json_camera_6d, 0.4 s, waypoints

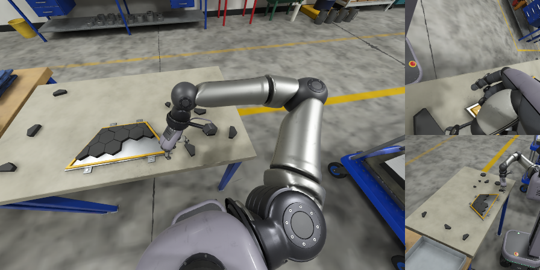R -85 52 465, 12 44 89, -75 63 -21, 45, tips 13 0 104, 13 78 106, 5 37 62, -8 34 55. Base. Head -21 58. Camera 473, 0 -53 -85
{"arm": {"position": [-0.085, 0.052, 0.465], "rotation": [0.655, 0.640, -0.402, -0.746, 0.632, -0.209], "gripper": 0.045, "thumb": [0.013, 0.000, 0.104], "index": [0.013, 0.078, 0.106], "middle": [0.005, 0.037, 0.062], "ring": [-0.008, 0.034, 0.055]}, "base": [0.000, 0.000, 0.000], "head": [-0.363, 1.011]}

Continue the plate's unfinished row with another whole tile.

{"arm": {"position": [0.020, -0.035, 0.525], "rotation": [0.646, 0.646, -0.407, -0.764, 0.555, -0.330], "gripper": 0.045, "thumb": [0.012, 0.001, 0.104], "index": [0.013, 0.078, 0.106], "middle": [0.006, 0.037, 0.062], "ring": [-0.008, 0.033, 0.054]}, "base": [0.000, 0.000, -0.001], "head": [-0.362, 1.009]}
